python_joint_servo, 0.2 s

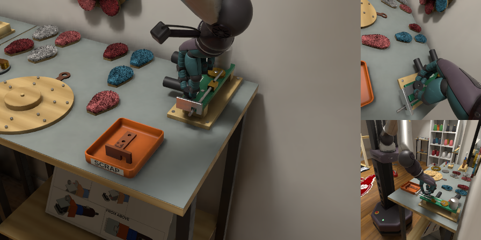R joints 5 52 -23 85 -110 -58 61, 599 -80 77, 0 0 -100, 59 81 0, 19, tips 15 29 124, 24 63 125, 6 64 125, -10 40 62, -21 40 56. Torso joints 714. Base. Camera 24 -483 519, 64 48 -60, 62 -79 4
arm.servo_j([0.092, 0.916, -0.400, 1.487, -1.913, -1.007, 1.056])
arm.gripper.move(0.019)
arm.move_thumb(0.015, 0.029, 0.124)
arm.move_index(0.024, 0.063, 0.125)
arm.move_middle(0.006, 0.064, 0.125)
arm.move_ring(-0.010, 0.040, 0.062)
arm.move_little(-0.021, 0.040, 0.056)
torso.move(0.714)
base.move(0.000, 0.000, 0.000)

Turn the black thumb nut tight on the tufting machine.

arm.servo_j([-0.021, 0.806, -0.414, 1.727, -1.584, -0.588, 1.283])
arm.gripper.move(0.004)
arm.move_thumb(0.017, 0.047, 0.120)
arm.move_index(0.023, 0.055, 0.123)
arm.move_middle(0.005, 0.055, 0.122)
arm.move_ring(-0.010, 0.040, 0.059)
arm.move_little(-0.021, 0.040, 0.054)
